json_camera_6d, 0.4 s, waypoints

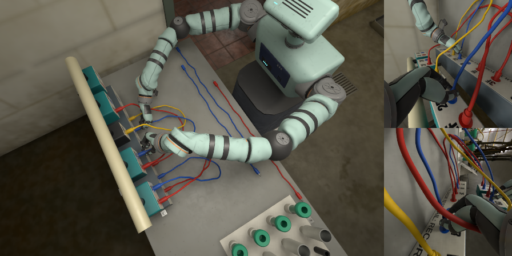R -231 -5 919, -55 64 54, 50 77 -40, 0, tips 14 32 103, 14 47 105, 5 38 53. L -168 83 723, -54 66 53, 49 75 -44, 0, tips 21 -31 104, 13 -50 106, 5 -37 56. Base. Camera 912, -2 -34 -94
{"right": {"position": [-0.231, -0.005, 0.919], "rotation": [0.667, -0.051, 0.743, 0.499, 0.771, -0.396], "gripper": 0.000, "thumb": [0.014, 0.032, 0.103], "index": [0.014, 0.047, 0.105], "middle": [0.005, 0.038, 0.053]}, "left": {"position": [-0.168, 0.083, 0.723], "rotation": [0.689, -0.021, 0.724, 0.488, 0.752, -0.442], "gripper": 0.000, "thumb": [0.021, -0.031, 0.104], "index": [0.013, -0.050, 0.106], "middle": [0.005, -0.037, 0.056]}, "base": [0.000, 0.000, 0.000]}

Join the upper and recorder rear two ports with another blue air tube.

{"right": {"position": [-0.227, -0.008, 0.919], "rotation": [0.673, -0.046, 0.739, 0.489, 0.776, -0.398], "gripper": 0.012, "thumb": [0.012, 0.021, 0.104], "index": [0.013, 0.058, 0.105], "middle": [0.005, 0.037, 0.062]}, "left": {"position": [-0.164, 0.081, 0.727], "rotation": [0.690, -0.023, 0.724, 0.490, 0.751, -0.443], "gripper": 0.005, "thumb": [0.020, -0.027, 0.104], "index": [0.014, -0.053, 0.106], "middle": [0.005, -0.037, 0.057]}, "base": [0.001, 0.000, 0.000]}
